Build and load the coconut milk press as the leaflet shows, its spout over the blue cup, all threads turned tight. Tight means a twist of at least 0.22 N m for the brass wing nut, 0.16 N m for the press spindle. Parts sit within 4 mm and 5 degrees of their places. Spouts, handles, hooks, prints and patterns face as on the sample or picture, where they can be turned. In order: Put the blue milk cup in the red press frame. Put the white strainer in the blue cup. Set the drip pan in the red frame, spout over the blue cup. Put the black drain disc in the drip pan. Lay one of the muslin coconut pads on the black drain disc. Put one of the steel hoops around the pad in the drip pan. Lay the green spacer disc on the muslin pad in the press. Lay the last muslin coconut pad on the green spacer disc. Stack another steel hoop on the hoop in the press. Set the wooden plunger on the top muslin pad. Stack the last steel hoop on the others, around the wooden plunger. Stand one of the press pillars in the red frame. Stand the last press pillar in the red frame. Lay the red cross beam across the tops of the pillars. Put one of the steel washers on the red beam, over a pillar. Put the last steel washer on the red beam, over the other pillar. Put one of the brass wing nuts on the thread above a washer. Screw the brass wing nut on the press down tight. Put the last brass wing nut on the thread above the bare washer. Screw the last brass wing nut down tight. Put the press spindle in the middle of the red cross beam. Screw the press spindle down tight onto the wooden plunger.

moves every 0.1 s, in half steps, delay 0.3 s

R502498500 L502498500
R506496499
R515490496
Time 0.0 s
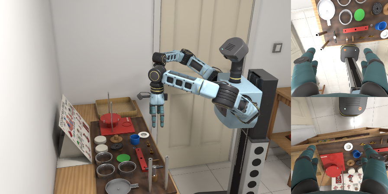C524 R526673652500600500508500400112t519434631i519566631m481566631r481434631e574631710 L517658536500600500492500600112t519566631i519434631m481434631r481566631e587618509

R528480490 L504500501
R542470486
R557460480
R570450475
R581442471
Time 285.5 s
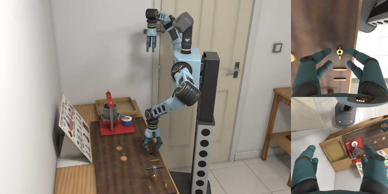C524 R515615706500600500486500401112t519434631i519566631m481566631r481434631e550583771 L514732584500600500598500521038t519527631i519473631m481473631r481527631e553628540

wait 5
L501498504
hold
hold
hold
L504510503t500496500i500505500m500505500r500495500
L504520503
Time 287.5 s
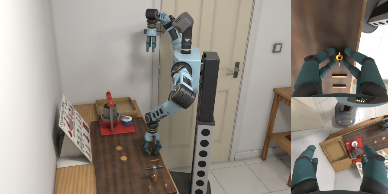C524 R515615706500600500486500401112t519434631i519566631m481566631r481434631e550583771 L515739585500600500598500522018t519518631i519484631m481483631r481516631e548632540

Lt500496500i500505500m500504500r500495500
Lt500496500i500505500m500504500r500495500
Lt500496500i500505500m500504500r500495500
Lt500496500i500505500m500504500r500495500
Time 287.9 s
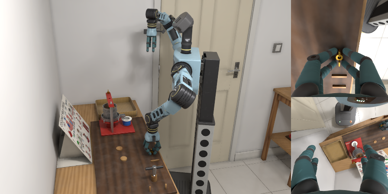C524 R515615706500600500486500401112t519434631i519566631m481566631r481434631e550583771 L515739585500600500598500522009t519514631i519489631m481487631r481511631e548632540

Lt500496500m500505500
Lt500498499i500505498m500504498r500495498
Lt500495497i500509495m500509496r500491495
Lt500493496i500514492m500513493r500486492
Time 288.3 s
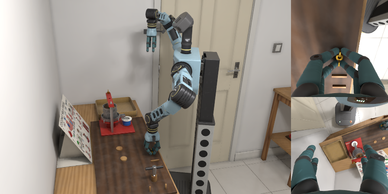C524 R515615706500600500486500401112t519434631i519566631m481566631r481434631e550583771 L515739585500600500598500522001t519510631i519492632m481490631r481507632e548632540

Li500513493m500512494r500487493
Li500512494
hold
hold
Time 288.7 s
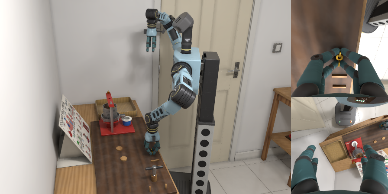C524 R515615706500600500486500401112t519434631i519566631m481566631r481434631e550583771 L515739585500600500598500522000t519509630i519494631m481491631r481506631e548632540

L499476504500498500500
L492452511500492500500
L476428525500476500500
L458414543500460500500
L437408562500442500500
L423406578500428500500
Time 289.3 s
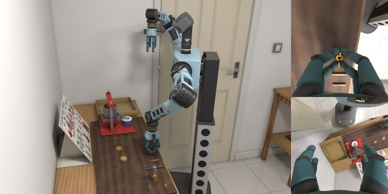C524 R515615706500600500486500401112t519434631i519566631m481566631r481434631e550583771 L513734586500600500597500525000t519509630i519494631m481491631r481506631e551630540

L414406585500420500500
L409404588500418500500
L411404589500416500500e382516536
L411404591500416500500
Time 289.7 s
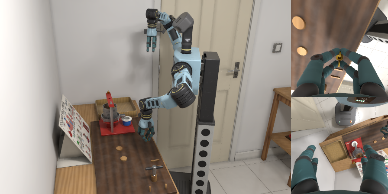C524 R515615706500600500486500401112t519434631i519566631m481566631r481434631e550583771 L502717597500600500581500558000t519509630i519494631m481491631r481506631e542633541

L411404589500416502500
L411404589500418502500
L411404589500418502500
L413408589502418502500
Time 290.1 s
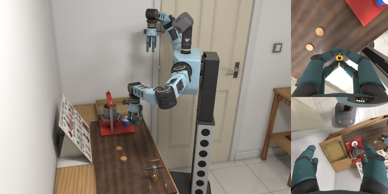C524 R515615706500600500486500401112t519434631i519566631m481566631r481434631e550583770 L486700613500600500542500591000t519509630i519494631m481491631r481506631e521635549

L418422584502420502500
L425440576502426502500
L439462560500442502500
L456480544500458502500
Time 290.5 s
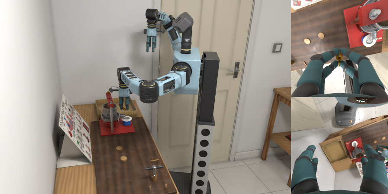C524 R515615707500600500486500401112t519434631i519566631m481566631r481434631e550583770 L469684629500600500491500600000t519509630i519494631m481491631r481506631e503632563

L476492525500476502500
hold
hold
L502500498
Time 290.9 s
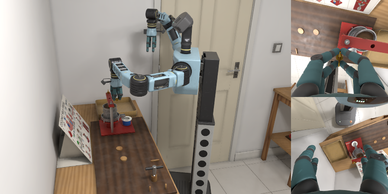C524 R515615707500600500486500401112t519434631i519566631m481566631r481434631e550583771 L458677640500600499457501590000t519509630i519494631m481491631r481506631e495630574

hold
hold
hold
hold
